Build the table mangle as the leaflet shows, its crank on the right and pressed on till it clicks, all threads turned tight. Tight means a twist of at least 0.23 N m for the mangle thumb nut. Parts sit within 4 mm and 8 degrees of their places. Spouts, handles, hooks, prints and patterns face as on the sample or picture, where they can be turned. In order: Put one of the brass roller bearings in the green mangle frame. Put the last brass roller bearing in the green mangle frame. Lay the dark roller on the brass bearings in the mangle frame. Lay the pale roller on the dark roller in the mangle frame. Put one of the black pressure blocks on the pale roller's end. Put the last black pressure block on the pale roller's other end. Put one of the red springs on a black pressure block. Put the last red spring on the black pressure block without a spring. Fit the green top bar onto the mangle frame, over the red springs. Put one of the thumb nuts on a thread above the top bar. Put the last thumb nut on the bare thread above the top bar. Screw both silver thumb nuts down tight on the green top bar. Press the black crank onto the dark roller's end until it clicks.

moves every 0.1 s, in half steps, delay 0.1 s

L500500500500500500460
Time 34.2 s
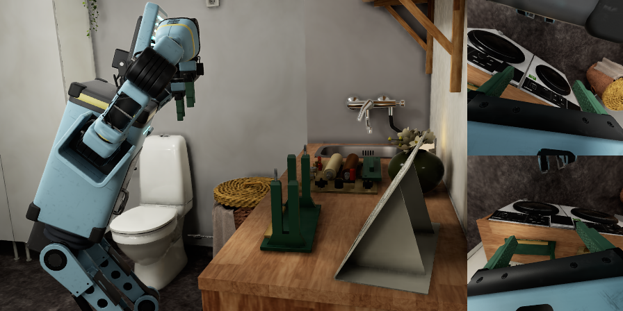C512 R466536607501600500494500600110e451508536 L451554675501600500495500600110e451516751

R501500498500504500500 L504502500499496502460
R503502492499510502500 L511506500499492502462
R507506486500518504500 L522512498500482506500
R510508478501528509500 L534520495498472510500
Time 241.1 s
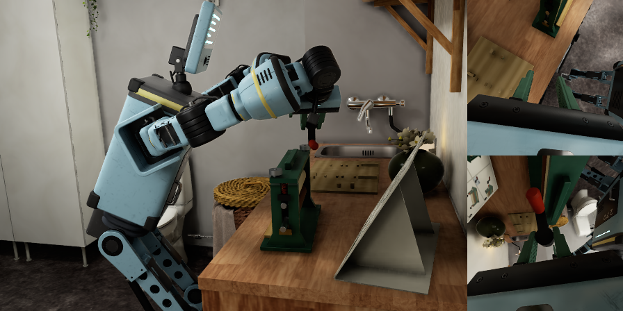C512 R548548549500570571400500499029e479539528 L543557671500585448400501501042e510527768

hold
L500502500
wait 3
B501498496
B504491483
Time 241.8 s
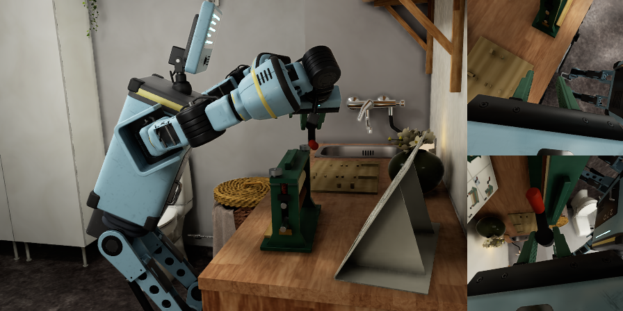C512 R548548549500571571400500499029e479539528 L543558671500585448400501501042e510527768

L501500498 B508483466
B511476452
B512472445
B512471445
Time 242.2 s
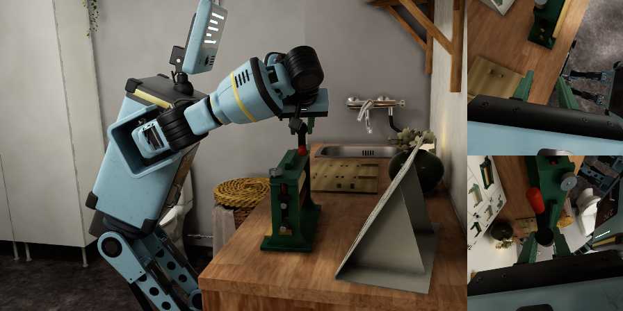C512 R538548528508571570401500511029e470539517 L547558650494585448401501512042e521527753

B511475452
B508483465
B504492482
R502498507498500499500
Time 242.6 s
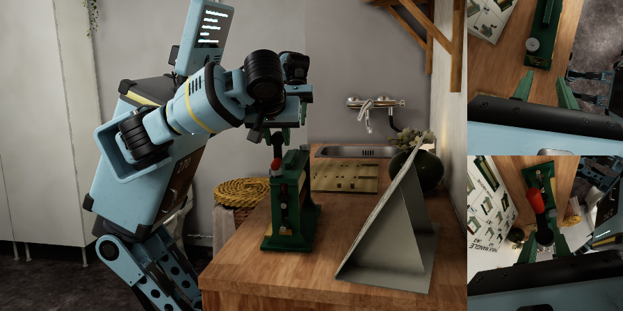C512 R522548503517570569403500523029e452539501 L548558624487585449403500525042e537527727

hold
hold
R499500497
hold
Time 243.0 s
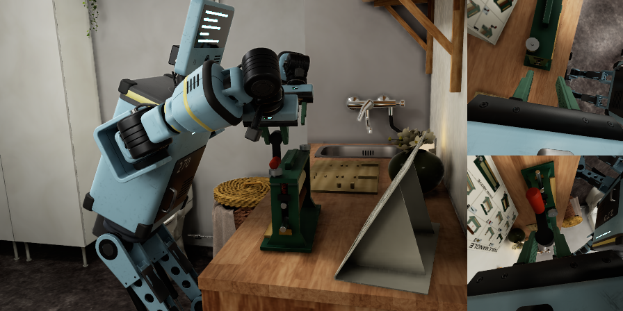C512 R523548505517571569403501523029e451539501 L548558625488585449403501525042e538527726

hold
hold
hold
hold
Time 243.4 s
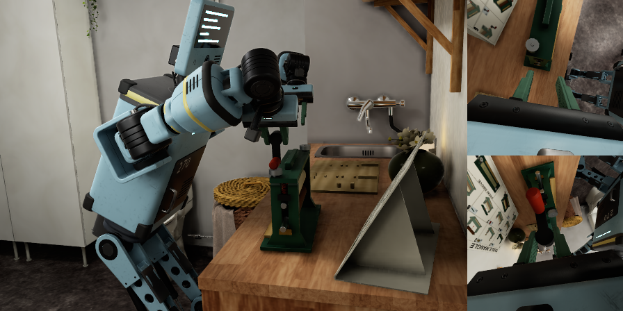C512 R522548505517571569403501523029e451539501 L548558625488585449403501525042e538527726

R500514500 L498500482497500501500
R500534500 L495502462493500502500
R500562500 L491504433489500502500
R502584501 L487506408486500503500
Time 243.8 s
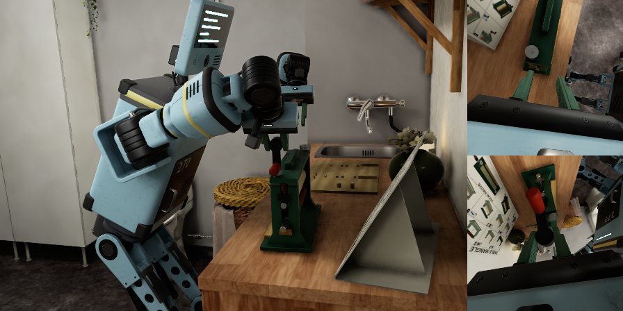C512 R523553505517571569403501523029e450541500 L547558619487583446403501525042e539527724

R501598498 L486506394483500505500e518504430
R500602500 L486504393481500506500e514504428
R499600502 L487502403483498505500e512510434
R499600502 L489504419486498503500e509512441
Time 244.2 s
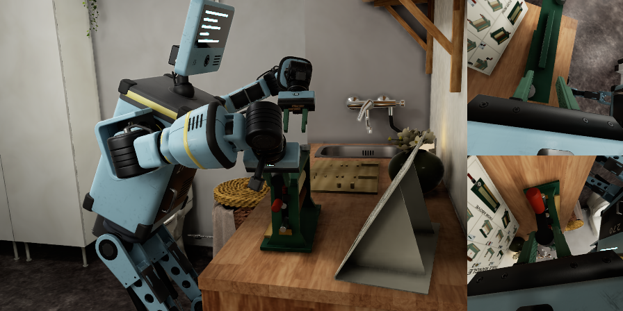C512 R523574505517571569403501523029e444549498 L544559596484575436403500525042e543528709

R502600501 L494502442489500502500
R502600501 L496504464
R502590501 L497500484
R499574502 L499498497498498499500
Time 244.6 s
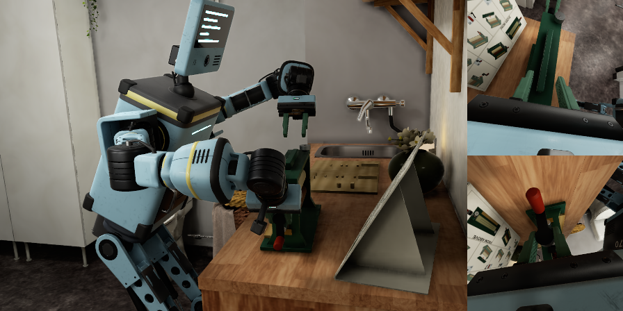C512 R523596505517570569403501523029e443556497 L543560585483571432403500525042e544530699

R499550502
R500530500
R500514500
R500504500
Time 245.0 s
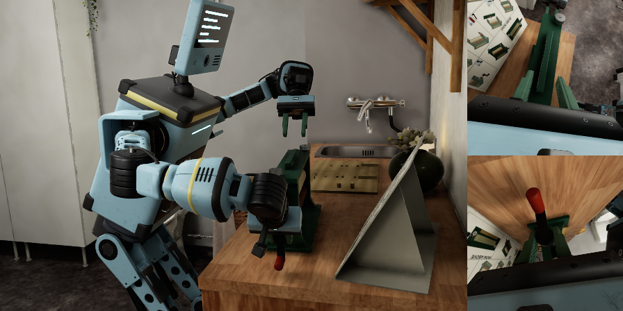C512 R523606505517571569403501524029e443560497 L543559585484571431403501524042e544530699

hold
hold
R502502511 L502512501
R504504525 L502524501
R505504534499500502500 L502538501
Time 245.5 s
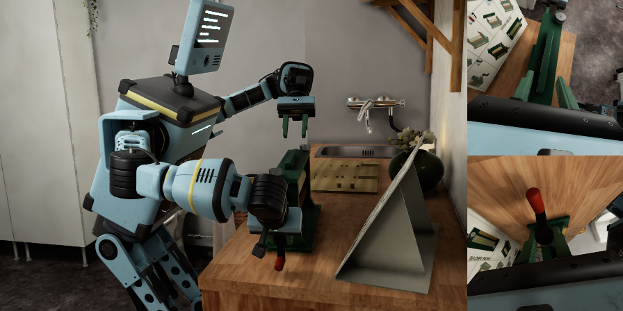C512 R524607507517571569403501523029e443560497 L543561585484571431403501524042e544531699

R505504538501500503500 L502544501500502500500
R505504534e498494499 L500542500
R505502527 L500536500
R505498521 L500528500
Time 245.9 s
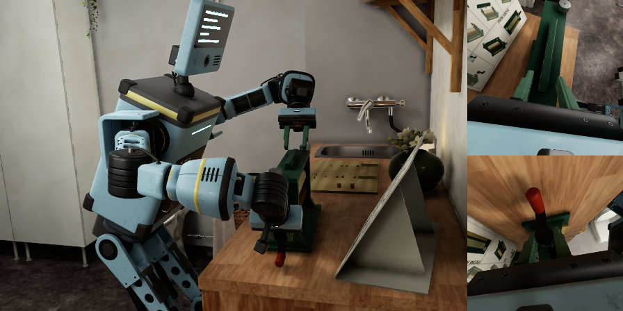C512 R525608514516571569403499524029e442560497 L543570585483571431403501525042e546535699

R503500514 L500518500
R502500507 L500510500
hold
hold
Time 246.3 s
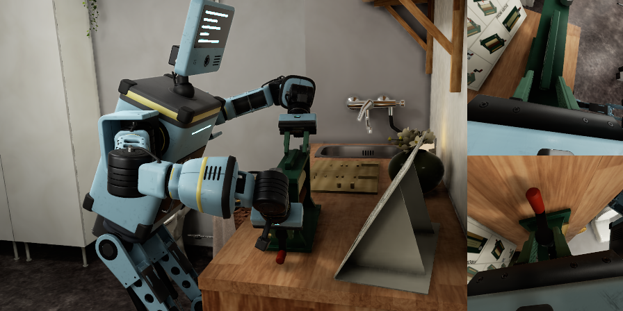C512 R525608517516570569403499524029e442560497 L543574585483571431403501525042e546537699

R500500500 L500500500500500500466
hold
hold
hold
hold
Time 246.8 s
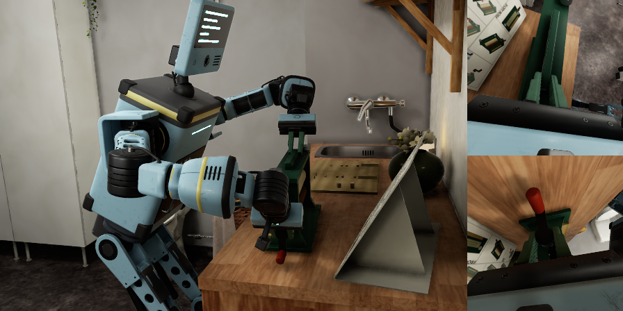C512 R525608517516570569403500524029e442560497 L543574585483571431403501525016e546537699

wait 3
R501500503
R502500507
R503500510
R502502511
R502502511
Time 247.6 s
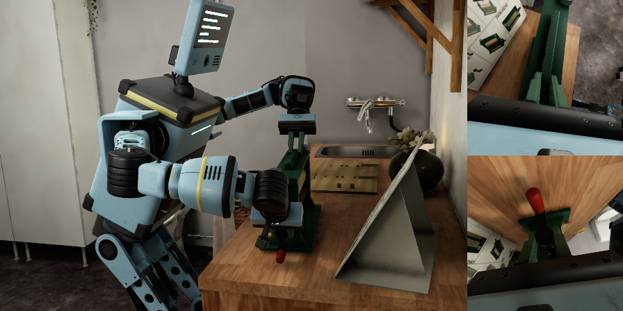C512 R526608518516570569403499524029e442560497 L543574585483571431403501525015e546537700

R503502510
R505502510
R504502512
R504502512
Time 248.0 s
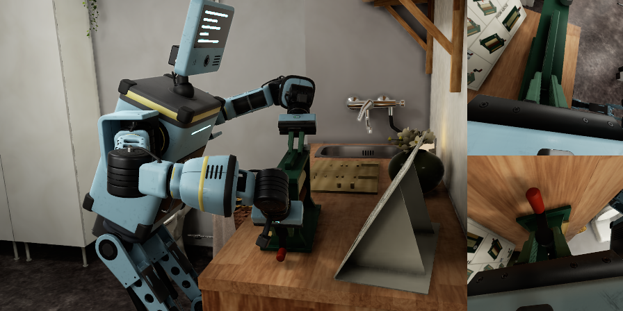C512 R526608521516570569403500524029e442560497 L543574585483571431403501525015e546537699

R503502510
R503502510
R503502514
R505502515
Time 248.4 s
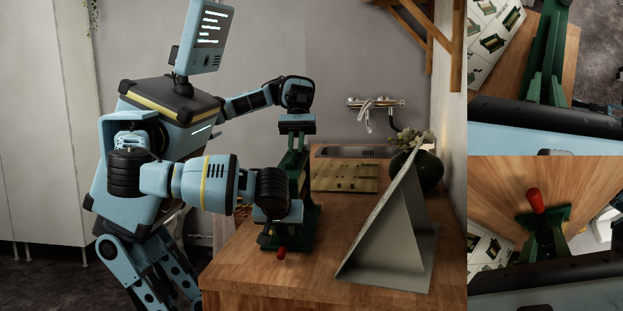C512 R526608522516571569403500524029e442560497 L543574585483571431403501525015e546537700

R506502519
R508502524
R509502529
R509502533
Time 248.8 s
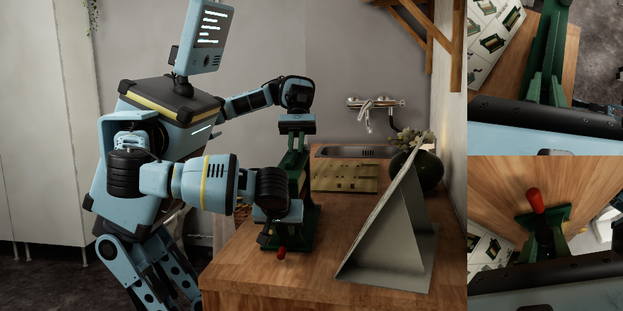C512 R526608522517571569403500524029e442560496 L543574585483571431403501525015e546537700

R501500503500500500500 L501500503
hold
hold
hold
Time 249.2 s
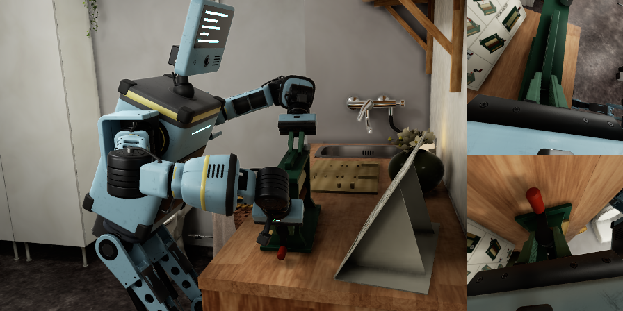C512 R526608522516571569403499524029e442560497 L543574585483571431403501524015e546537700

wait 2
R502502505
R504502506
R505502508
R506502513
R506502517
R507502522
R508502524
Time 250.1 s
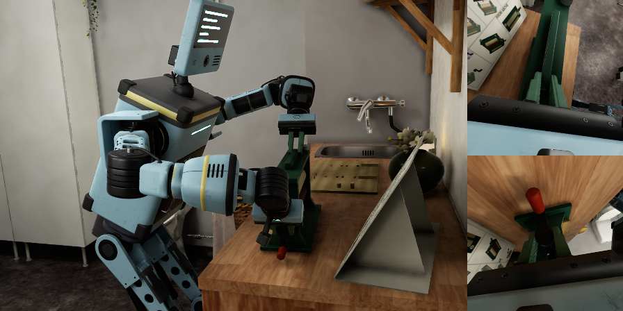C512 R526608522517571568403500524029e442560497 L543574585483571431403501524015e546537700

R510504529
R511504534
R512504536
R513504541
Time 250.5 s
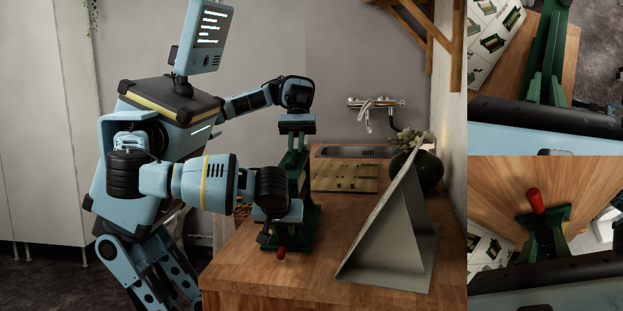C512 R526608523517571568403500525029e441560496 L543574585483571431403501524015e546537700

R516504544
R516506549
R502498505500500500500 L504500506
R502500505502498501500
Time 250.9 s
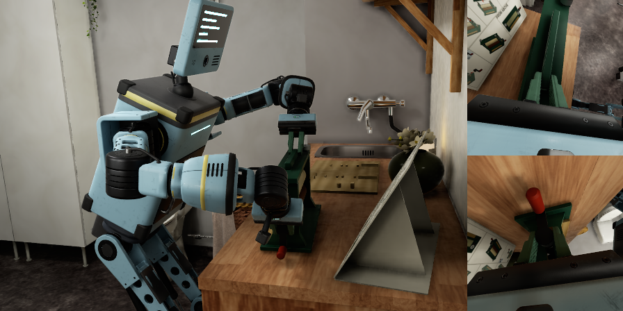C512 R526607523517572568403500525029e441560496 L543574585483571431403501524015e546537701

hold
hold
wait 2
R503502503500500500500
R501502498
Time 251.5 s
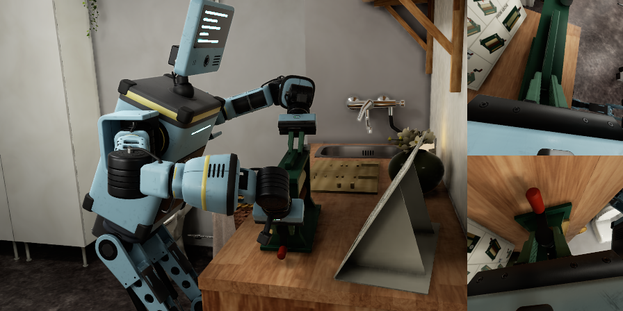C512 R527607523516571569403499524029e442560497 L543574585483571431403501524015e546537700

R500502494
R498502489
hold
hold
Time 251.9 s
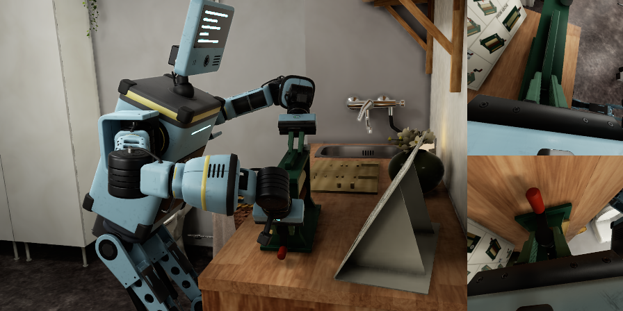C512 R527608522516571569403499523029e442560497 L543574585483571431403501524015e546537700

R502500501 L502500501
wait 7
R500500500500500500526 L500500500500500500529
R500502496 L501500503
R497502490 L502498505
